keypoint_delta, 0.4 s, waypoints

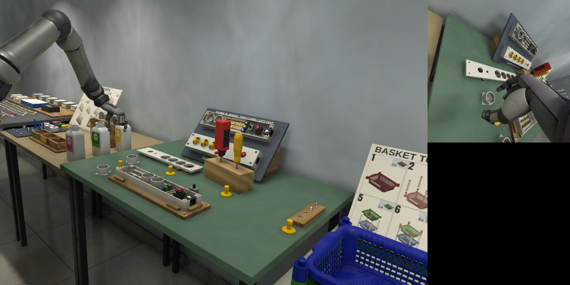R -387 301 1272, 1 100 1, 100 -1 4, 32, tips 13 8 104, 12 70 106, 6 37 62, -9 34 55. Base. Camera 433, 1 26 97, 100 -5 0

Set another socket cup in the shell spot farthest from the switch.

R535500483500501477497501525t500497500i500504500m500500499r500500500 B500500500
